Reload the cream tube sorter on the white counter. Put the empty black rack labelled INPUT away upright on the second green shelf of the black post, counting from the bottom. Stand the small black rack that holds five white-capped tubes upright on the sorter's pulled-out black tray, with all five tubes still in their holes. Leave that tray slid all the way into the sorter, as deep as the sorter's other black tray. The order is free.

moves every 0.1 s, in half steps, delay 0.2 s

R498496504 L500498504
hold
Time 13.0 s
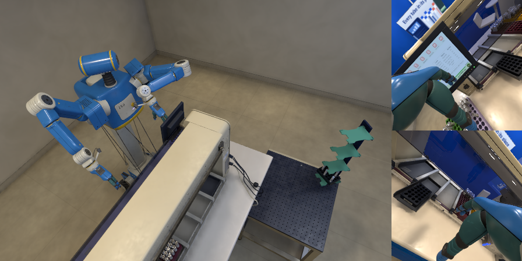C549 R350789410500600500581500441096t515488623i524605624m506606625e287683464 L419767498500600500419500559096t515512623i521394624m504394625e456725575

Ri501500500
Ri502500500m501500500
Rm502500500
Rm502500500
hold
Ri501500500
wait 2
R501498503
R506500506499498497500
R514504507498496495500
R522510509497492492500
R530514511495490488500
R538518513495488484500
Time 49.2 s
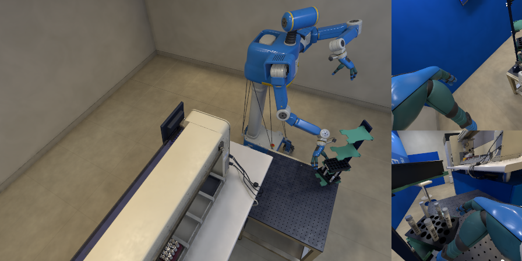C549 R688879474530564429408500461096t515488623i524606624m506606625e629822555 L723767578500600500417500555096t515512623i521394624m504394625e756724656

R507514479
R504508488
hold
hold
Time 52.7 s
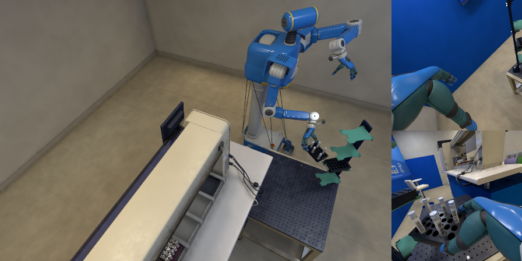C549 R675860503530562427407501463081t515501625i524599625m506597625e607827570 L723767578500600500417500555096t515512623i521394624m504394625e756724656

R493378496498492499500e495498488
R495376484497488501500e503498481
R497376480497488501500e514498478
R498382478497488501500e522498475
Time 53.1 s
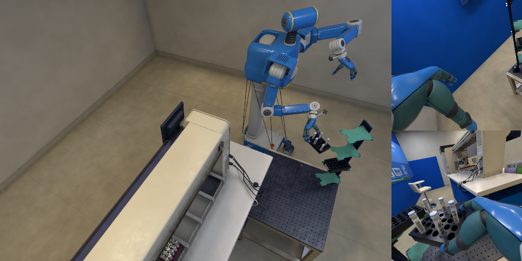C549 R674838505533562428409502459081t515501625i524599625m506597625e603827570 L723767578500600500417500555096t515512623i521394624m504394625e756724656

R500390479498490499500
R499410484500492500500
R499430488500494500500e526498484
R498460495e520500497
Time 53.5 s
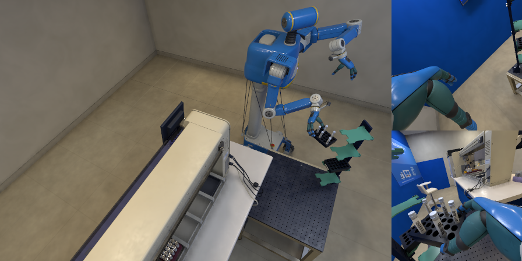C549 R674817501538561431412501453081t515501625i524599625m506597625e607826566 L723767578500600500417500555096t515512623i521394624m504394625e756724656

R498482499
hold
hold
R499498502498500499500
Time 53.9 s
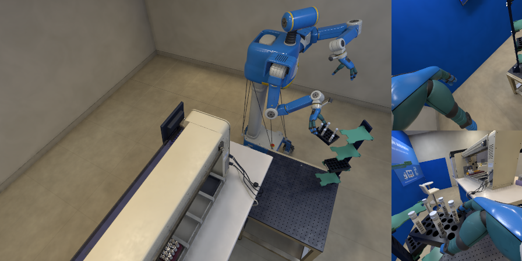C549 R674810500539562432413501451081t515501625i524599625m506597625e610826564 L723767578500600500417500555096t515512623i521394624m504394625e756724656

hold
hold
B498500500
B494500501
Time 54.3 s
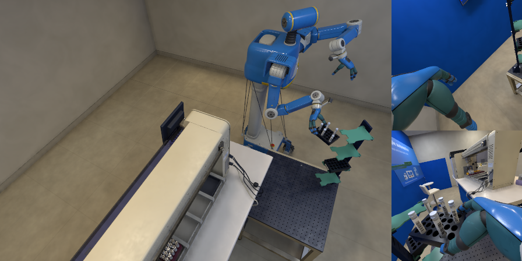C549 R674810499539561432413501451081t515501625i524599625m506597625e610826564 L723767578500600500417500555096t515512623i521394624m504394625e756724656

B487500502
B479500502
R492492507 B472500503
B465500504
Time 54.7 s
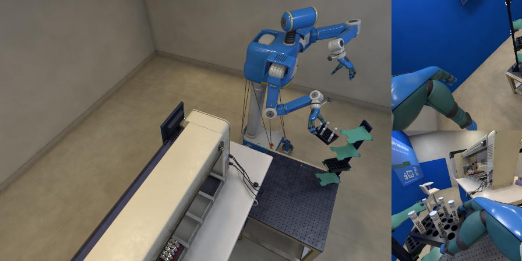C549 R672811501539562432413501450081t515501625i524599625m506597625e608826565 L721767579500600500416499555096t515512623i521394624m504394625e754724658

R493494505 B458500505
B452499506
B448499507
B442499507
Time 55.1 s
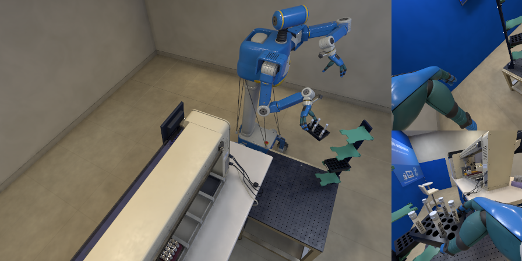C549 R660810510540561432414501449081t515501625i524599625m506597625e597826573 L709767589500600500416500554096t515512623i521394624m504394625e742724667

B436500507
Rt501528498i498481501m501485499 B432500508
B431500508
B427499509
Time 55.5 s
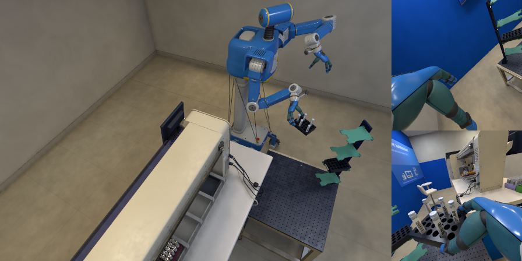C549 R642810524542561433415501448081t515501625i524599625m506597625e579826585 L689767604500600500415500552096t515512623i521394624m504394625e721724681

B425499509
B424499509
B423499509
B425499509
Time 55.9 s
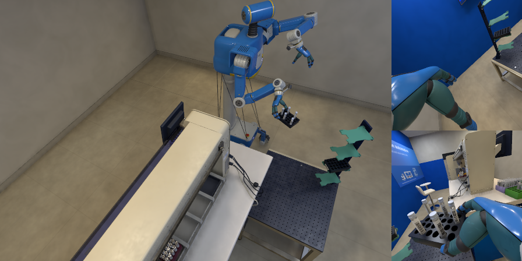C549 R620810541543561434416501446081t514501624i523598625m507596625e555826600 L664767622500600500413500550096t515512623i521394624m504394625e695724700

B425499509
B428499509
B429499509
Rt503529500m499486500 B432500508
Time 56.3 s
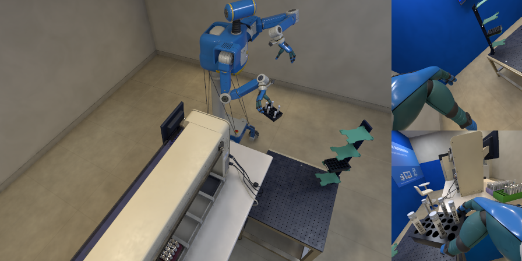C549 R595810558545561435418501443081t514501624i523598625m507596625e530826615 L638767640500600500412500548096t515512623i521394624m504394625e667724718

B436500507
B441499507
B446499507
B451500506
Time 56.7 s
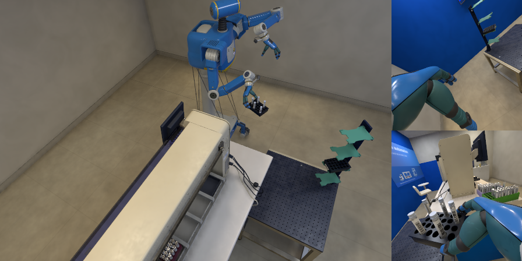C549 R574810572547561436419501441081t514500624i523597625m506596625e506826628 L614767655500600500411500546096t515512623i521394624m504394625e641724735

B457500505
B463500504
B470500504
B477500503
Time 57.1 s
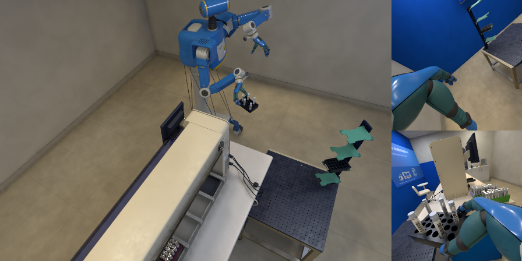C549 R560810581548561437420501440081t514500625i523597625m506596625e489826637 L599767665500600500410500544096t515512623i521394624m504394625e622725746

B485499502
B492500501
B496499500
B492496499
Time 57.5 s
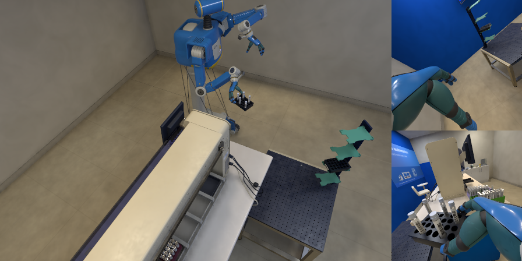C549 R552810586548561437420501440081t514500625i523597625m506596625e481826641 L590767670500600500410500544096t515512623i521394624m504394625e613725752

B484491499
B475487499
B468484499
B461480498
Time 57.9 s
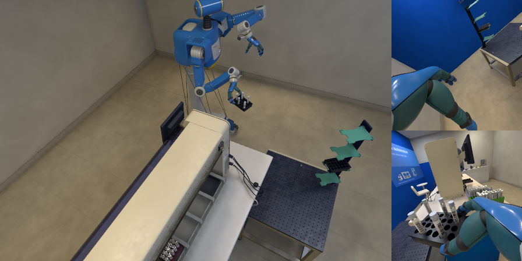C549 R548811586548562437420500440081t514500625i523597625m506596625e476826641 L587768670499600500410499544096t515512623i521394624m504394625e609725752

B454477498
B447474498
B442471497
B439469497
